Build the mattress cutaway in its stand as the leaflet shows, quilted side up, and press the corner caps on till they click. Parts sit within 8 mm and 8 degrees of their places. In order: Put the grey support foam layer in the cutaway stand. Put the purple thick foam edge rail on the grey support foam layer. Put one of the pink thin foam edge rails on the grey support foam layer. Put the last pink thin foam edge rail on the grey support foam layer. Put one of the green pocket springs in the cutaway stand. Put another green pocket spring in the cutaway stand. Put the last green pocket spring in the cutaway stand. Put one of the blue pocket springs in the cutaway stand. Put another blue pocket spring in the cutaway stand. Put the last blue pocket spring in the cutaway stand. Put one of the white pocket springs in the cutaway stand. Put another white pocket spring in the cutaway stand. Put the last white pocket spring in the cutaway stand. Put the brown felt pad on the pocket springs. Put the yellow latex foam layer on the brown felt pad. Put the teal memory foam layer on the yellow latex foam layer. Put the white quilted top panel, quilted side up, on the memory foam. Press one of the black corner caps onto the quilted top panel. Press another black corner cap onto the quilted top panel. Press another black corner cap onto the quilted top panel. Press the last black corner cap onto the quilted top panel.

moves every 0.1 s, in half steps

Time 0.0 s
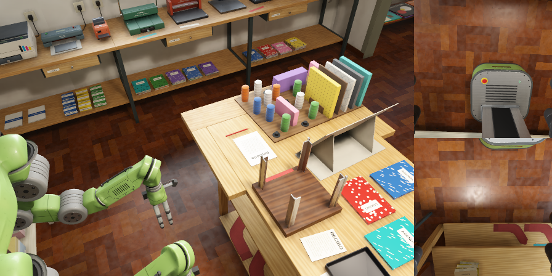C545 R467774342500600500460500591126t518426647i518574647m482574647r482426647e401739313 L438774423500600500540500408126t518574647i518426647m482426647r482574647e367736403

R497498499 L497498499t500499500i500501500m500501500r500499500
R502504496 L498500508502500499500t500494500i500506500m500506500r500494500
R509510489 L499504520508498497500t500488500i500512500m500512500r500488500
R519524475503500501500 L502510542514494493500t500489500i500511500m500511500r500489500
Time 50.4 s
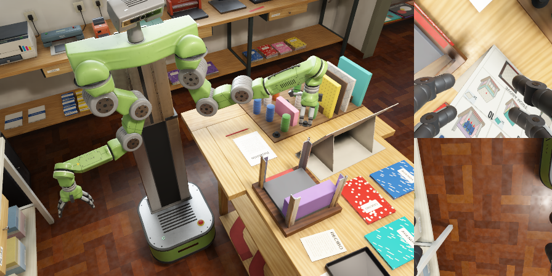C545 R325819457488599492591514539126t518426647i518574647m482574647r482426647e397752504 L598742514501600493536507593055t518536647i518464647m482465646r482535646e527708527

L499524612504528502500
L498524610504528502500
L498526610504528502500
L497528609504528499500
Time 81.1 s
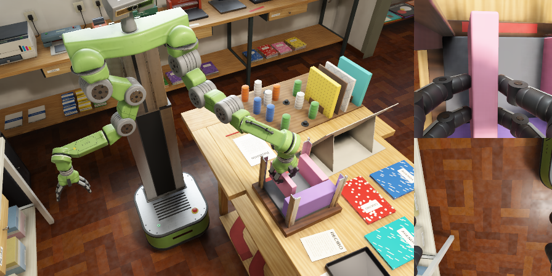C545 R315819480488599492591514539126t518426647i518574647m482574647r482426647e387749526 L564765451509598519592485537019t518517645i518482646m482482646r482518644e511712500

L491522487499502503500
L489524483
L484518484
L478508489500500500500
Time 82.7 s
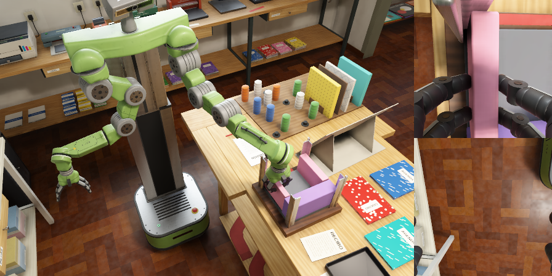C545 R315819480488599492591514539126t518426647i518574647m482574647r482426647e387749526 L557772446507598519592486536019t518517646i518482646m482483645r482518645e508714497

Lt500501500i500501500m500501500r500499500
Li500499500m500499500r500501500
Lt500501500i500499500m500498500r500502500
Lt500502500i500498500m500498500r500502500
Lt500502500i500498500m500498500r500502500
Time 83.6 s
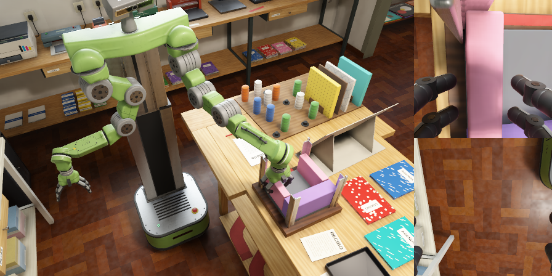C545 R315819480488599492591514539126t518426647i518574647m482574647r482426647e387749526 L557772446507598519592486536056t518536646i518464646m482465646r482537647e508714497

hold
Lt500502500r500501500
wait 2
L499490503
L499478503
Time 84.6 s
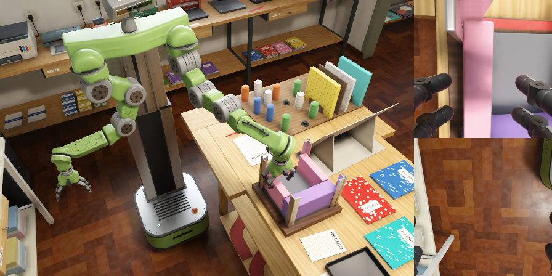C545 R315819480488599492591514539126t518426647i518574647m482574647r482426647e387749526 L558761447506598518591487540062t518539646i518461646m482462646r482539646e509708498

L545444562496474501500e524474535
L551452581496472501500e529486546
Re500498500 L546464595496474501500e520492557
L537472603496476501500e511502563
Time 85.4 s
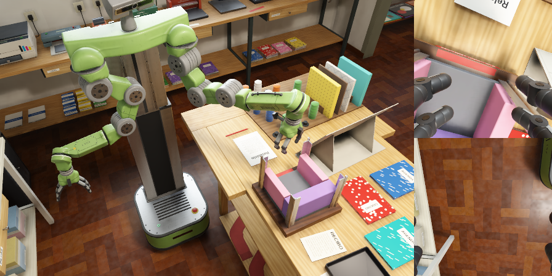C545 R315819480488599492591514539126t518426647i518574647m482574647r482426647e387749526 L573749484501599512572491569062t518539646i518461646m482462646r482539646e513707521

L524510612498484501500
L525512611498484504500
L524516610497484502500
L526516608498484501500
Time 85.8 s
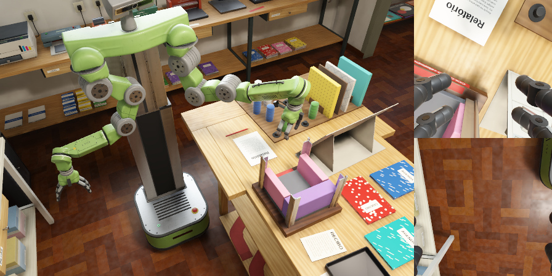C545 R315819480488599492591514539126t518426647i518574647m482574647r482426647e387749526 L578752506499600509564494577062t518539646i518461646m482462646r482539646e513710534

L523518608498484501500
L523518608497484499500
L523522608497484499500
L523522608497484499500
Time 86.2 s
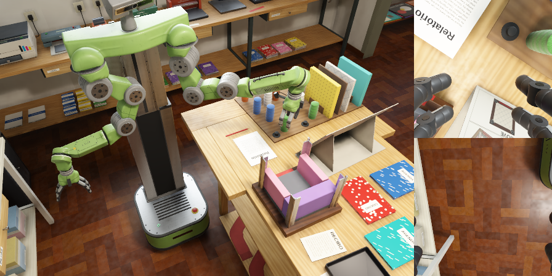C545 R315819480488599492591514539126t518426647i518574647m482574647r482426647e387749526 L583756528498600506554496584062t518539646i518461646m482462646r482539646e513715544

L521522609496486498500
Re500502500 L520526607496486498500e506516547
L518528601496484498500e506514544
L516528594498484497500
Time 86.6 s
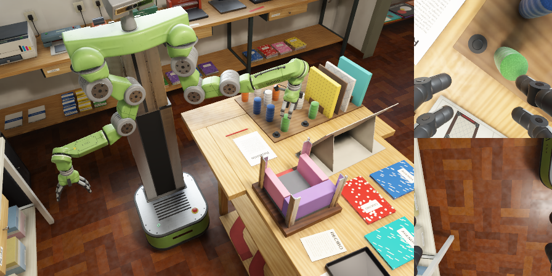C545 R315819480488599492591514539126t518426647i518574647m482574647r482426647e387749526 L588762550497600502545499589062t518539646i518461646m482462646r482539646e515718554

L512528574497486495500
L506524544497488495500
L500518522
hold
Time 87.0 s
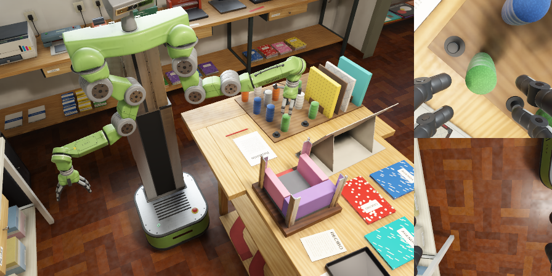C545 R315819480488599492591514539126t518426647i518574647m482574647r482426647e387749526 L590767561500600500537500593062t518539646i518461646m482462646r482539646e515722559

hold
hold
hold
hold
hold
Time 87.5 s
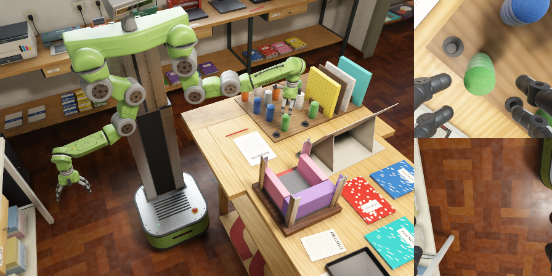C545 R315819480488599492591514539126t518426647i518574647m482574647r482426647e387749526 L590767561500600500537500593062t518539646i518461646m482462646r482539646e515722559

L496498498
hold
hold
hold
L497510499500498500500t500497500i500503500m500503500r500497500
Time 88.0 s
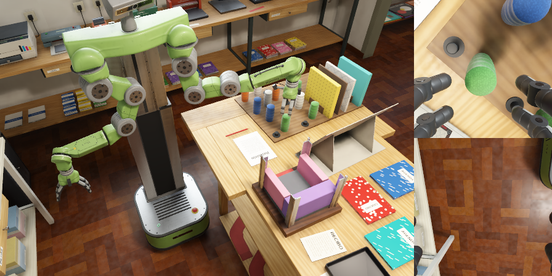C545 R315819480488599492591514539126t518426647i518574647m482574647r482426647e387749526 L590767561500600500537500593062t518539646i518461646m482462646r482539646e515722559

L497526499t500495500i500505500m500505500r500495500
L496542498t500495500r500495500
L496548498t500495500i500505500m500505500r500495500
L496542501t500495500i500505500m500504500r500495500
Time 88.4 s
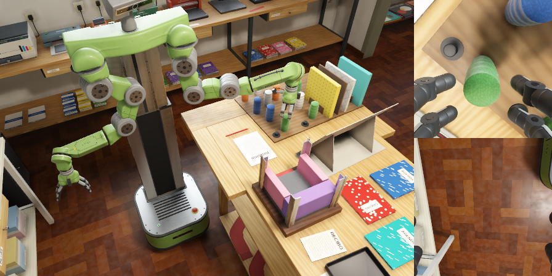C545 R315819480488599492591514539126t518426647i518574647m482574647r482426647e387749526 L590775560500600500537500593052t518534646i518466646m482466646r482534646e514727558

L496530501t500495500i500505500m500504500r500495500
Lt500495500i500505500m500504500r500495500
L497504499t500495500i500505500m500504500r500495500
Lt500495500i500505500m500504500r500495500
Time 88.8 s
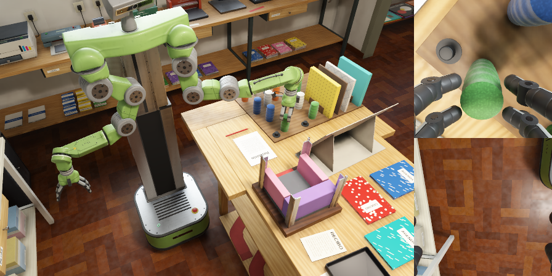C545 R315819480488599492591514539126t518426647i518574647m482574647r482426647e387749526 L590779560500600500537500593039t518527646i518472646m482471646r482528646e514729558

Lt500495500i500504500m500504500r500495500
Lt500495500i500504500m500504500r500495500
Lt500495500i500504500m500504500r500495500
Lt500495500i500504500m500504500r500495500
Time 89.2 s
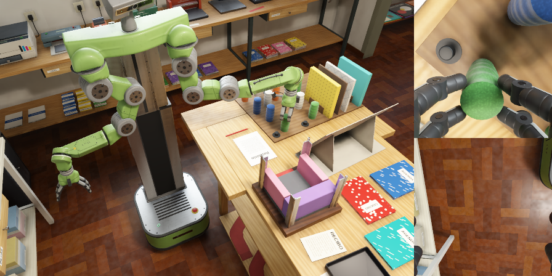C545 R315819480488599492591514539126t518426647i518574647m482574647r482426647e387749526 L590779560500600500537500593028t518521646i518477646m482476646r482522646e514729558

Lt500495500i500504500m500504500r500495500
Lt500501500i500499500m500500501r500495500
Lt500497499i500504499m500503499r500496499
Lt500494497i500510497m500509497r500492497
Lt500493498r500491497
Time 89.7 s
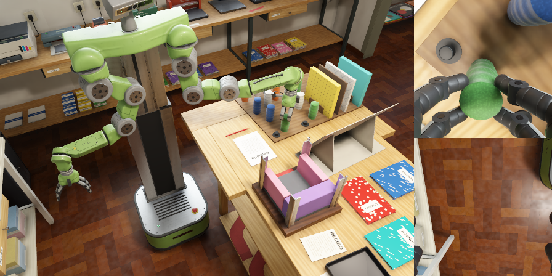C545 R315819480488599492591514539126t518426647i518574647m482574647r482426647e387749526 L590779560500600500537500593024t518518646i518478646m482477646r482519647e514729558

L498496501r500491497
L498484501
L496472498499498498500
L494460485498494501500
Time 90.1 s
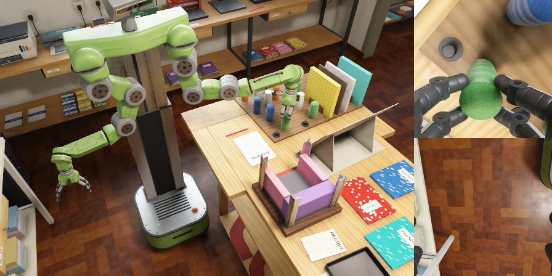C545 R315819480488599492591514539126t518426647i518574647m482574647r482426647e387749526 L590776560500600500536500593023t519518646i518478646m482478646r482518646e514728558

L492454467499488503500
L488450440498484504500
L484454416498480504500
L482456403498480504500t500494498i500510497m500509498r500490497
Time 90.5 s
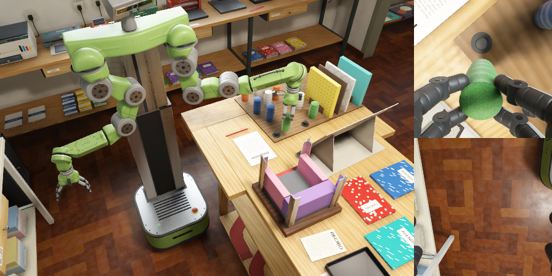C545 R315819480488599492591514539126t518426647i518574647m482574647r482426647e387749526 L588766546498600499524502597023t519518646i518478646m482478646r482518646e514721554

L479458398497480502500t500493497i500512496m500511497r500489496
L478460397497480502500t500492497i500513496m500512497r500488495e497476463
L476462398495482503500e502484460
L477464399495482503500e505486461
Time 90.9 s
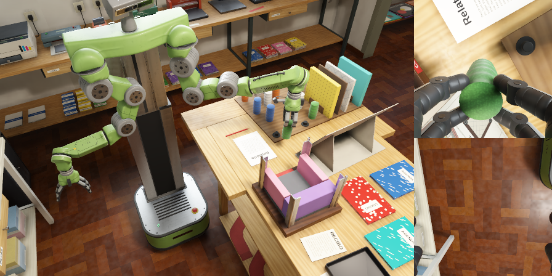C545 R315819480488599492591514539126t518426647i518574647m482574647r482426647e387750526 L583759525497600496511504599022t519517646i518479646m482478646r482518646e513715546

L477464399497482502500e503480459
L478466397497480502500e504482456
L478466397496480501500
L477468395494480502500
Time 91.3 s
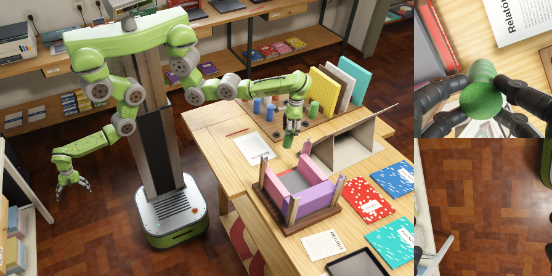C545 R315819480488599492591514539126t518426647i518574647m482574647r482426647e387749526 L579752503496600494497506600022t519517646i518479646m482478646r482518646e514711537

L478468397494482499500e504480456
L480472397494482499500e506484452
L484474395494480499500e509488450
Re500494500 L485472394494478499500e513486445
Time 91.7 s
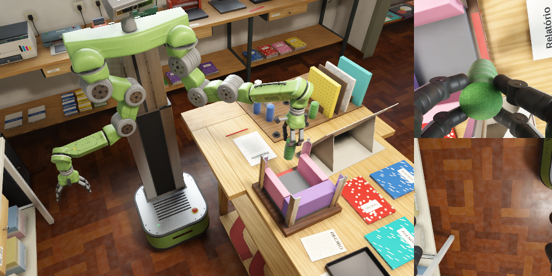C545 R315819480488599492591514539126t518426647i518574647m482574647r482426647e387750526 L576747481497600491483508598022t519517646i518479646m482478646r482518646e515707527

L485476394494478499500e510486444
L485474394494480499500e508478444
L485476396493480497500e508480444
Re500500500 L485476401493480497500e508486444
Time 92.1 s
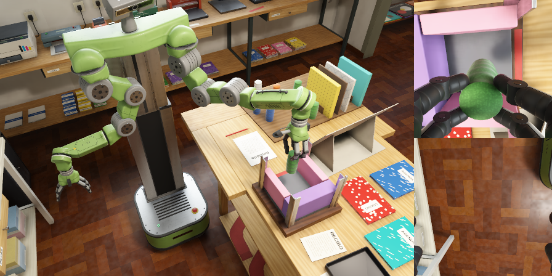C545 R315819480488599492591514539126t518426647i518574647m482574647r482426647e387749526 L574742459499599488468511594022t519517646i518479646m482478646r482518646e517702515

L486480413493482497500
L490484436494486499500
L493490461496492498500
L497494485
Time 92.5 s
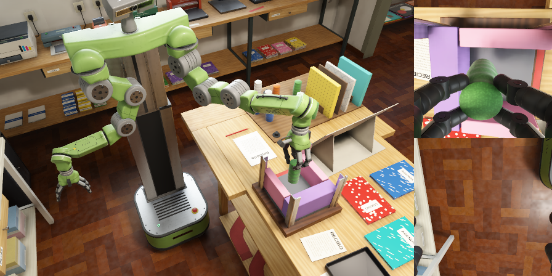C545 R315819480488599492591514539126t518426647i518574647m482574647r482426647e387749526 L572740447501599486461513591022t519517646i518479646m482478646r482518646e518699507

L498496497t499494498i500511497m500510497r500490497
Lt499495499i500509498m500508498r500492498
hold
Lt500495498
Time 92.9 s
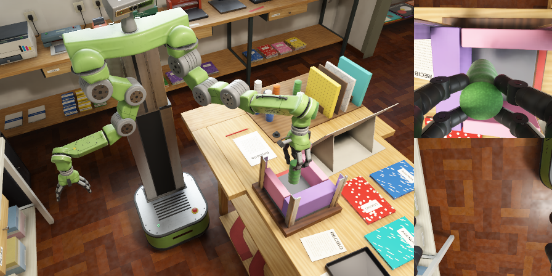C545 R315819480488599492591514539126t518426647i518574647m482574647r482426647e387749526 L572740446501599485461514591023t518518647i518479647m482478646r482519647e518699507

Lm500507498
hold
L498498504
hold
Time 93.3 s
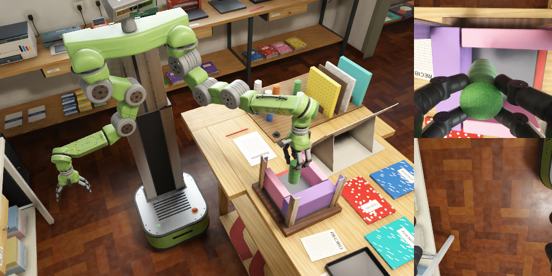C545 R315819480488599492591514539126t518426647i518574647m482574647r482426647e387749526 L572740447501599485461514591023t519518646i518479647m482478646r482519647e518699507

hold
hold
L498508501
L498522501
L498546504
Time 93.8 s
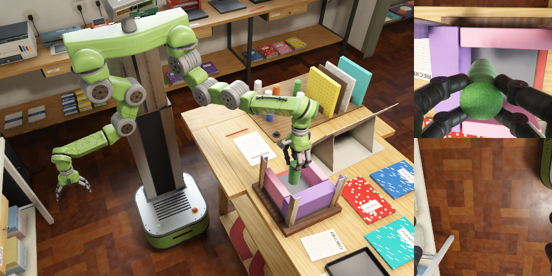C545 R315819480488599492591514539126t518426647i518574647m482574647r482426647e387749526 L573742447501599486461514591023t519518646i518479647m482478646r482519647e518700507

L498566504498498501500
L498582504
L498584501498500501500
L498572497
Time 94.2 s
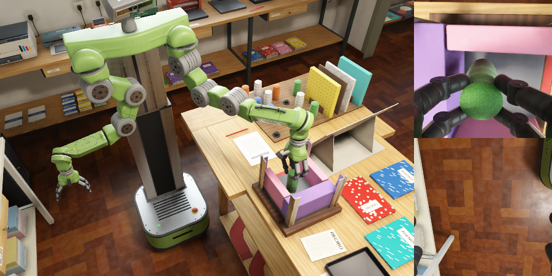C545 R315819480488599492591514539126t518426647i518574647m482574647r482426647e387749526 L573757447501599485460514591023t519518646i518479647m482478646r482519647e517710508

L496554491
L495536482t500493497i501511496m501509497r501489496
L495526479m501510497
L496514481t500492498i501512496m501511497r501488496
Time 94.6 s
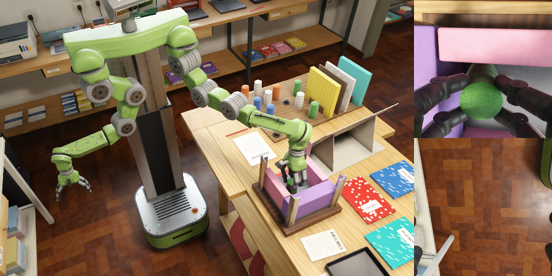C545 R315819480488599492591514539126t518426647i518574647m482574647r482426647e387749526 L572767443500599485460514591022t519517646i518479646m482478646r482518646e517714506

L497508488t499492497i501513495r501488495
L497502492
hold
Lm501512496r501488496
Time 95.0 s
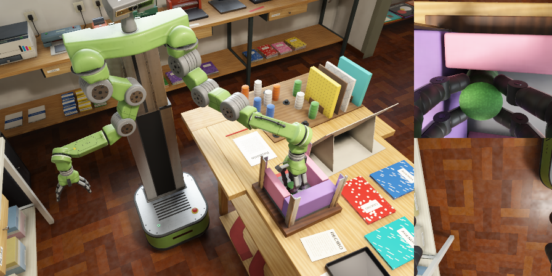C545 R315819480488599492591514539126t518426647i518574647m482574647r482426647e387749526 L572768441500599485460514591022t518517646i518479646m482478646r482518646e517714505

hold
Lt500494498i500510497m500509497r500491497
Lt500498499i500503499m500503499r500497499
Lt500501500i500499500m500499500r500501500
Lt500501500i500499500m500499500r500501500
Lt500502500i500498500m500498500r500502500
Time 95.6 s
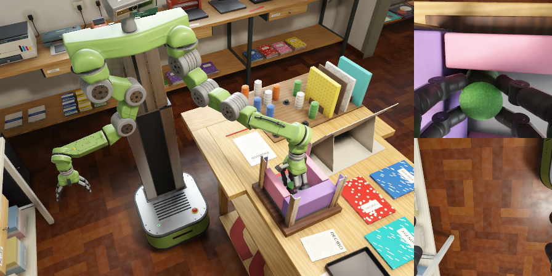C545 R315819480488599492591514539126t518426647i518574647m482574647r482426647e387749526 L572768441501599485460514591026t519519646i518477646m482477646r482520646e517714505

Lt500502500i500498500m500498500r500502500
Lt500507500i500494500m500494500r500506500
Lt500507500i500494500m500494500r500507500
Li500497500m500497500
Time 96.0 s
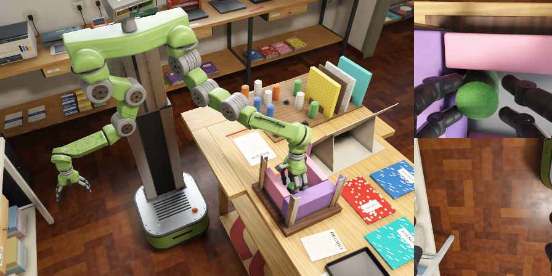C545 R315819480488599492591514539126t518426647i518574647m482574647r482426647e387749526 L572768441501599485460514591037t519525646i518472646m482472646r482525646e517714505

Lm500501500
Lt500501500m500501500
hold
hold
L498484504t500507500i500494500m500494500r500506500
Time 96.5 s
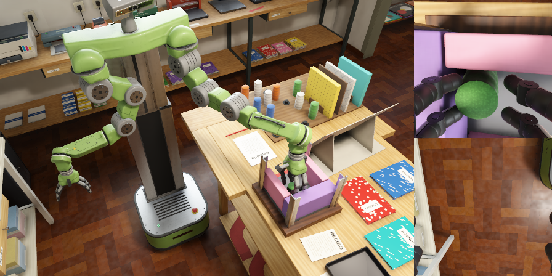C545 R315819480488599492591514539126t518426647i518574647m482574647r482426647e387749526 L572768441501599485460514591040t519527646i518472646m482472646r482528646e517714505

L499470506t500512500i500489500m500489500r500512500
L501452512498496501500t500511500i500489500m500489500r500511500
L504440519498494501500e502480511
L513434544497490499500e506486523
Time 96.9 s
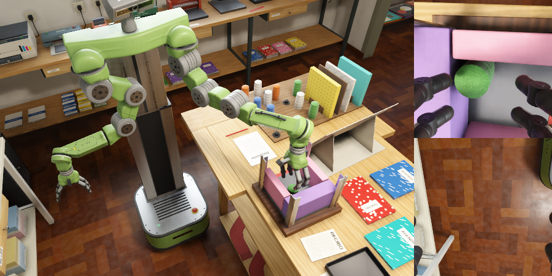C545 R315819480488599492591514539126t518426647i518574647m482574647r482426647e387749526 L573760443501599484458515590063t519539646i518461646m482461646r482539646e517711506

L525438568498486501500e509492535
Re500498500 L533446587498484501500e510490546
L537454596497484499500
L540462601499484498500
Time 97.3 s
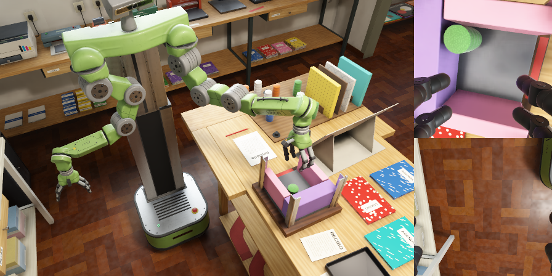C545 R315819480488599492591514539126t518426647i518574647m482574647r482426647e387748526 L579748459503598482449517584064t519540646i518460646m482460646r482540646e519709516

L541466603500484500500
L541470603500484500500
L541476603497486499500
L541482603498486497500
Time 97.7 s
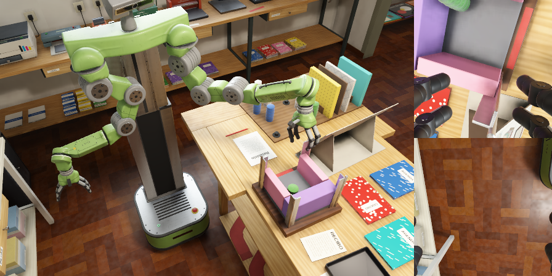C545 R315819480488599492591514539126t518426647i518574647m482574647r482426647e387748526 L588743480506598480440519578064t519540646i518460646m482460646r482540646e521708527

L542486604499486498500
L541492603499484498500
L541498603499484498500
L540504604499486496500
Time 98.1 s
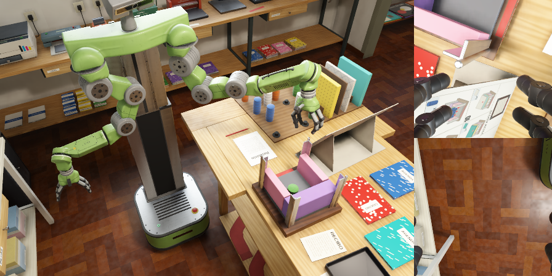C545 R315819480488599492591514539126t518426647i518574647m482574647r482426647e387748526 L597741501510597480433521571064t519540646i518460646m482460646r482540646e523708537

L540508604499486496500e516516548
L538514605501486497500e514518546
Re500504500 L538516605501486497500e519518545
L538520602501486497500
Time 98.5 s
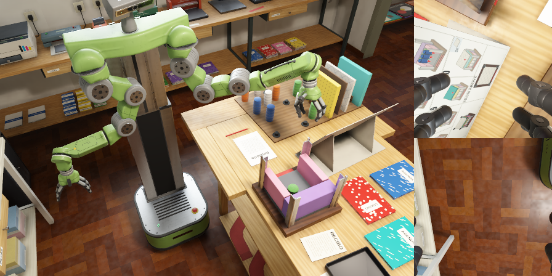C545 R315819480488599492591514539126t518426647i518574647m482574647r482426647e387749526 L606744522513597480426523564064t519540646i518460646m482460646r482540646e526711547

L537522601499486496500
L536524602499486496500
L534524603499484496500
L533528601501484494500
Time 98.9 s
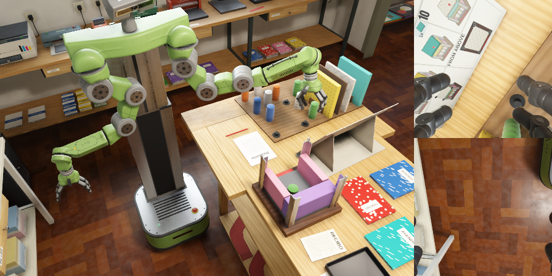C545 R315819480488599492591514539126t518426647i518574647m482574647r482426647e387749526 L613749541517597481422525557064t519540646i518460646m482460646r482540646e530714556

L534530600500486493500
L534532600500486493500
L534534600500484493500
L533538598500484493500
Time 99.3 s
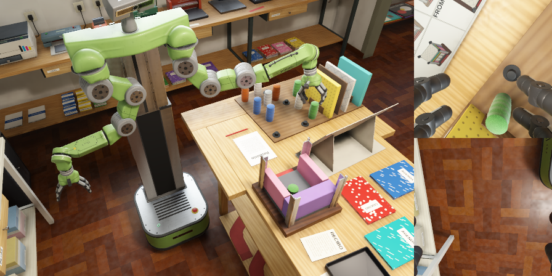C545 R315819480488599492591514539126t518426647i518574647m482574647r482426647e387749526 L621756564522596483416528547064t519540646i518460646m482460646r482540646e533716566

L534540596502484492500
L532542585502484492500
L528544573500484490500
L520540547502488492500
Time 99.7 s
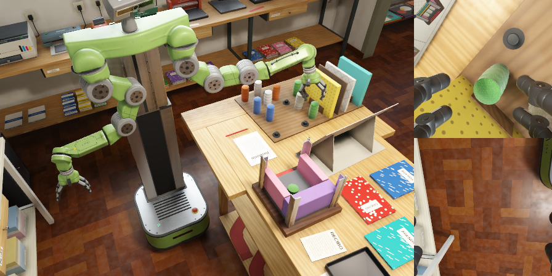C545 R315819480488599492591514539126t518426647i518574647m482574647r482426647e387749526 L628765582528595485413532538064t519540646i518460646m482460646r482540646e536717574

L512530521501492494500
L505514504
L500504500501498497500
hold
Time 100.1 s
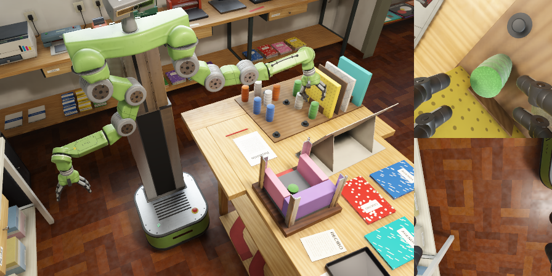C545 R315819480488599492591514539126t518426647i518574647m482574647r482426647e386749526 L630770585531594487412534535064t519540646i518460646m482460646r482540646e536719575

hold
hold
hold
L498498497
hold
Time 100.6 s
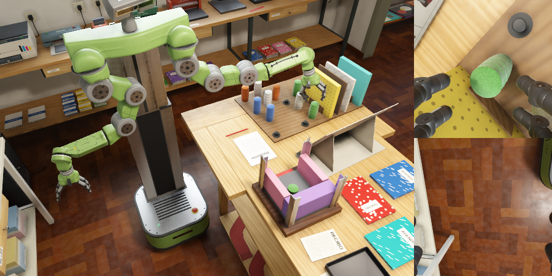C545 R315819480488599492591514539126t518426647i518574647m482574647r482426647e387749526 L630770585531594487413534534064t519540646i518460646m482460646r482540646e536719575

L496496498
hold
hold
hold
L502510499t500495500i500505500m500505500r500495500
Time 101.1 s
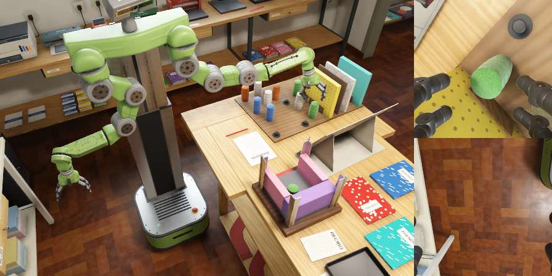C545 R315819480488599492591514539126t518426647i518574647m482574647r482426647e387749526 L630770585531594487413534535064t519540646i518460646m482460646r482540646e536719575

L505524497
L507540495t500495500i500505500m500505500r500495500
L505546497t500495500i500505500m500505500r500495500
L503540498i500505500m500505500r500495500
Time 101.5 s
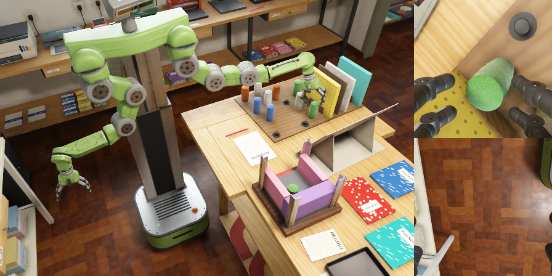C545 R315819480488599492591514539126t518426647i518574647m482574647r482426647e387749526 L632777584531594487412534535053t519534646i518465646m482466646r482534646e537720574

L500528500t500496500i500505500m500505500r500495500
L497512499501500497500t500496500i500505500m500505500r500495500
L496502501t500496500i500505500m500505500r500495500
Lt500496500i500505500m500505500r500495500
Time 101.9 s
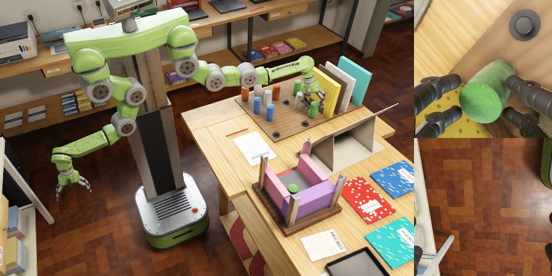C545 R315819480488599492591514539126t518426647i518574647m482574647r482426647e386749526 L632781584532594487413535535041t519529646i518471647m482471646r482528646e537722574

Lt500496500i500505500m500505500r500495500
Lt500496500i500505500m500505500r500495500
Lt500496500i500505500m500505500r500495500
Lt500496500i500501500m500505500r500495500
